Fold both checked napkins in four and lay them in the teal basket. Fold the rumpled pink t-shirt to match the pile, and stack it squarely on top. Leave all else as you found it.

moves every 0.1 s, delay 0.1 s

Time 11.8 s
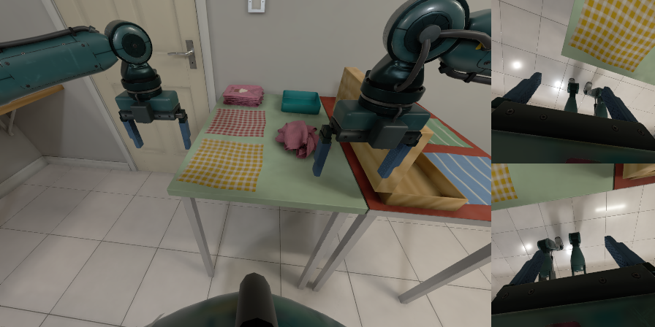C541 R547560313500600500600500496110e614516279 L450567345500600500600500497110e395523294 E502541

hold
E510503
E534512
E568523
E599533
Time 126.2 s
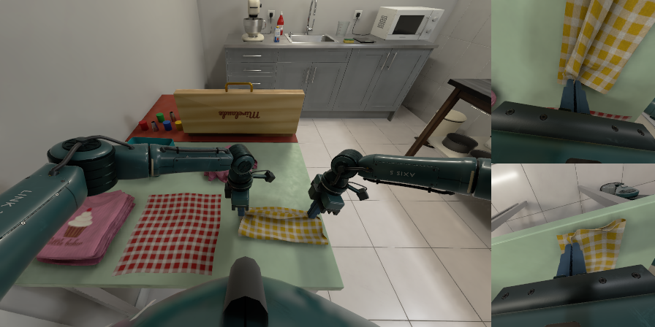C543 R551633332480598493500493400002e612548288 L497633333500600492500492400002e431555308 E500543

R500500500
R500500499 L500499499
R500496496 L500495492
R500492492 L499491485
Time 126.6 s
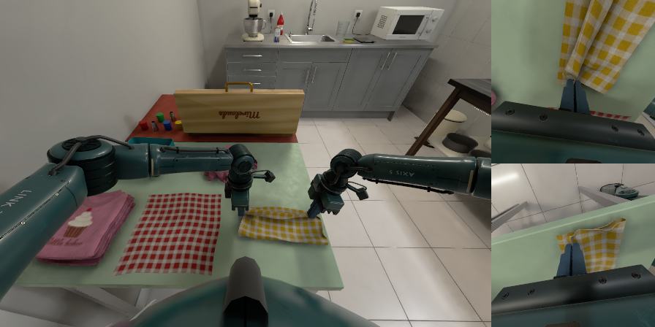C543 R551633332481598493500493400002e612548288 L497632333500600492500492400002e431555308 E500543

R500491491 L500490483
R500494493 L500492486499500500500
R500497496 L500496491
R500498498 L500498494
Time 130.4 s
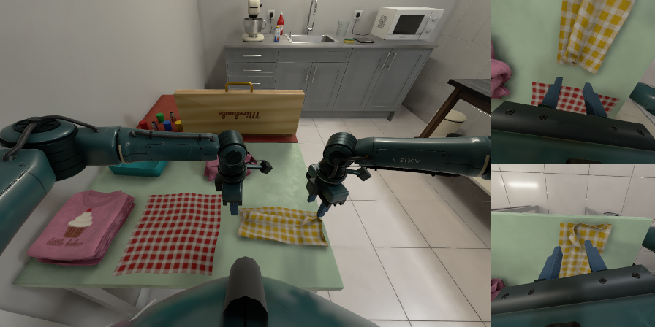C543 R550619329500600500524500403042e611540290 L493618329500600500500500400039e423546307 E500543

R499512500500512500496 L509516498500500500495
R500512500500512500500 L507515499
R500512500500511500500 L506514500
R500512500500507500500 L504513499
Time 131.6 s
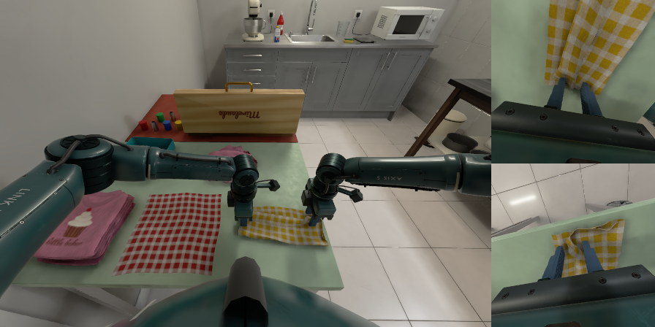C543 R550633329500600499500499400034e608547292 L499634328499600500500500400028e431554308 E500543

hold
R500500500500500500497 L500500500500500500497
hold
R500500500500500500497 L500500501
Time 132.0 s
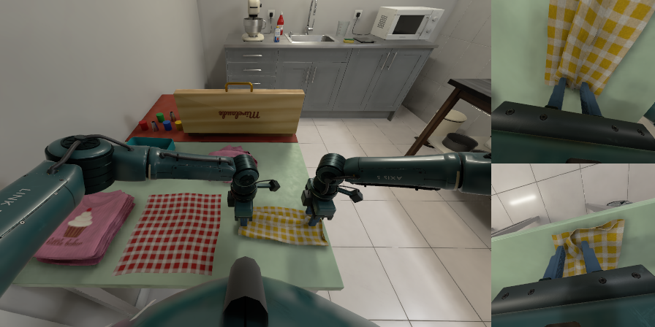C543 R550633329500600500500500400031e608546292 L499634328499600500499500400025e431554308 E500543

L500500502500500500497
R500500500500500500497 L500500501
L500500500500500500497
R500500499500500500497
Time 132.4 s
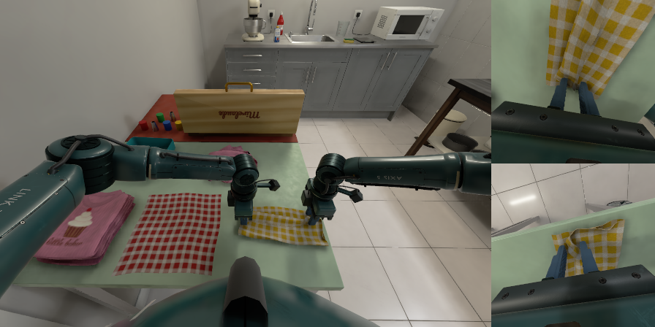C543 R550633329500600500500500400025e608546292 L499634329499600500499500400019e431554308 E500543

L500500500500500500497
R500500500500500500497
hold
hold
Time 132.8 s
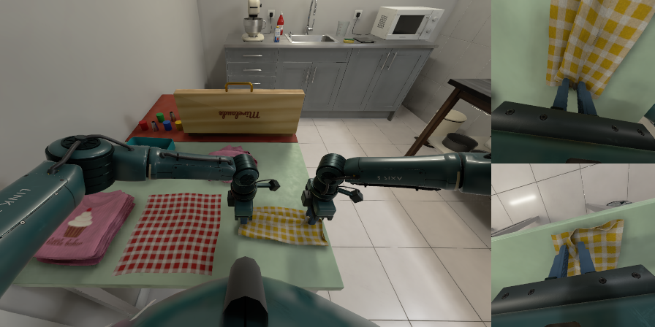C543 R550633329500600500500500400019e608546292 L499634329499600500499500400016e431554308 E500543

R500500500500500500497 L500500500500500500497
L500500501
R500500500500500500497 L500500501500500500497
R500500499
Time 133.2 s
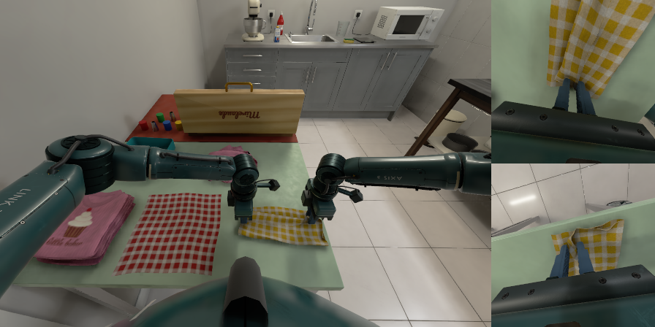C543 R550633329500600500500500400013e608546292 L499634329499600500499500400010e431554308 E500543

R500500499500500500497 L500500500500500500497
hold
R500500500500500500497 L500500500500500500497
hold
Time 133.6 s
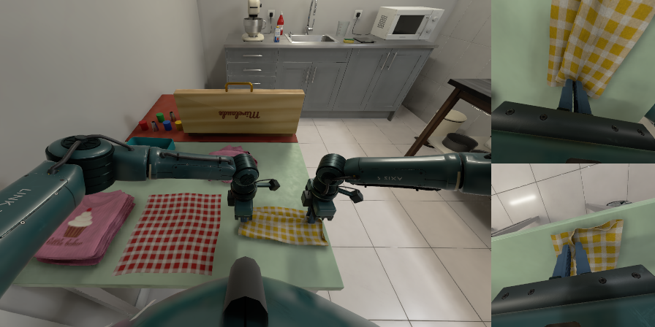C543 R550633329500600500500500400007e608546292 L499634329499600500499500400003e431554308 E500543

R500500500500500500497
L499501500
hold
L499501500500500500508
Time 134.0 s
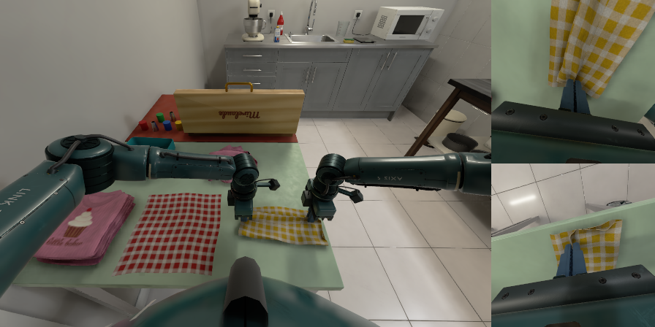C543 R550633329500600500500500400002e608546292 L499633329500600500499500400002e431554308 E500543

L500501500
R500500500500500500508
hold
hold
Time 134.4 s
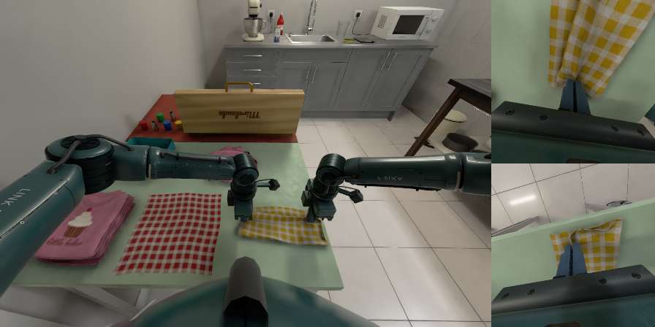C543 R550633329500600500500500400002e608546292 L499633329500600500499500400002e431554308 E500543

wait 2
R501491498 L499491497
R502482494 L498482494
R503478492 L498478492
R503480490 L498480491
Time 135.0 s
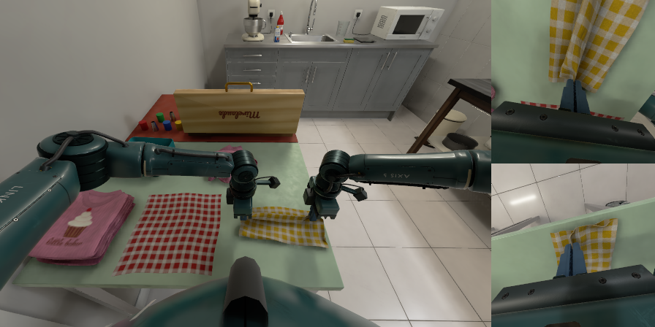C543 R551629327500600500500500400002e610544291 L499629327500600500499500400002e429553308 E500543

R503481490 L498480491
R503482489 L498481490
R503483488 L498482488
R503485487 L497483488
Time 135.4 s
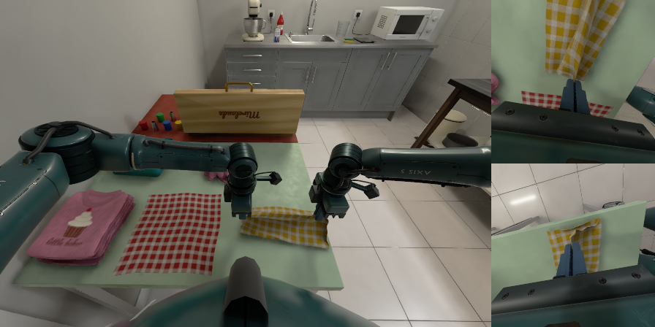C543 R552620323500600500500500400002e613541287 L498620323500600500499500400002e426548308 E500543

R503485486 L497484487
R503486484 L498484486
R503487482 L498485484
R503487481500500499500 L498486483e496489500
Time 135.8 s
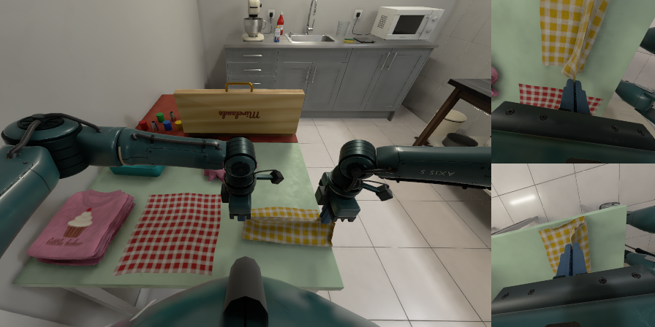C543 R552614316499600500500500400002e617538283 L497613317500600500499500400002e424545308 E500543

R503488480 L497486482
R503490481e506494491 L497487482
R503495487e503494495 L498492488
R502499495 L498498496
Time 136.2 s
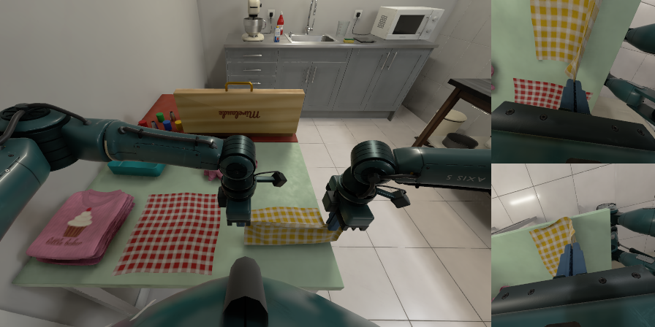C543 R553609309499600500500500400002e620536279 L497607310500600500499500400002e422541308 E500543

hold
hold
hold
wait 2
R500503504 L499503505
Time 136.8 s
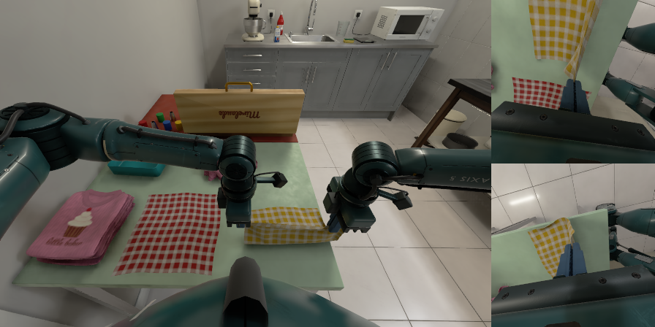C543 R553609308499600500500500400002e621535278 L497607309500600500499500400002e422540308 E500543

R498505508 L500505509
R498506511 L501507512
R498507512 L502508513
R499508513496500500500 L502509515496500500500
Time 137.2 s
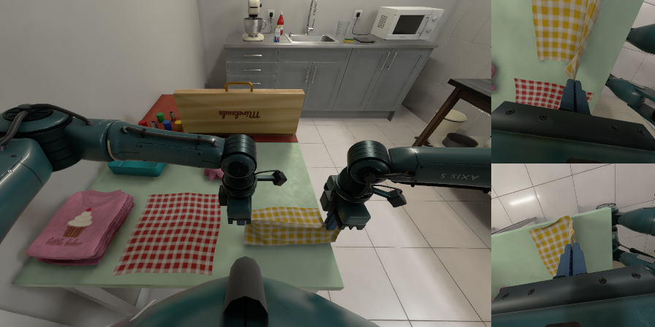C543 R552610311500600499500499400002e619536281 L497609312500600500499500400002e423541308 E500543

R500509513492500500500 L502509517493500500500
R501510515491500500500 L502511519491500500500
R502511516491500500500 L502512520491500500500
R502512516491500500500 L501513520491500500500
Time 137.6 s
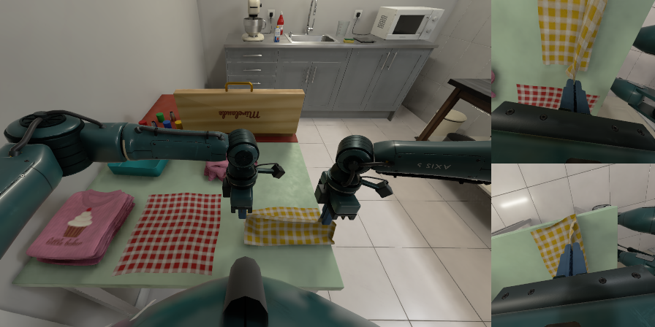C543 R552614316500600491500491400002e615537285 L498613319499600491499491400002e426545308 E500543

R502512517490500500500 L501514519491500500500
R502513517490500500500 L501514517490500500500
R501514516491500500500 L500515514491500500500
R501515515491500500500 L500516511491500500500
